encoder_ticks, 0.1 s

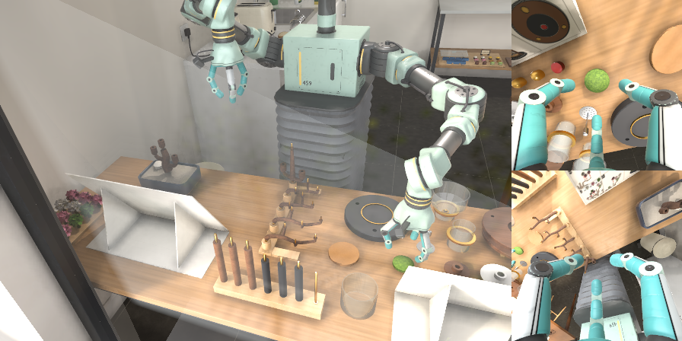R joints 130 22 -108 77 -95 119 -26, 511 -127 1161, 0 0 -100, -80 -60 0, 46, tips 0 -31 147, 27 16 146, -27 15 147. L joints 88 48 -100 68 -115 93 -82, 578 402 819, 0 0 -100, 26 -96 1, 74, tips 0 45 147, 39 -22 146, -39 -22 146. Torso joints 306. Base. Camera 1357 397 1577, -72 -40 -57, -43 90 -8
3530,2297,814,2925,970,3406,1748,46,0,-31,147,27,16,146,-27,15,147,3044,2593,909,2823,742,3107,1110,74,0,45,147,39,-22,146,-39,-22,146,306,0,0,2048

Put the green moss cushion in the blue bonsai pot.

3530,2296,814,2925,970,3406,1748,46,0,-31,147,27,15,146,-27,15,147,3024,2588,913,2813,743,3087,1115,74,0,46,147,39,-22,147,-39,-22,147,306,0,0,2048
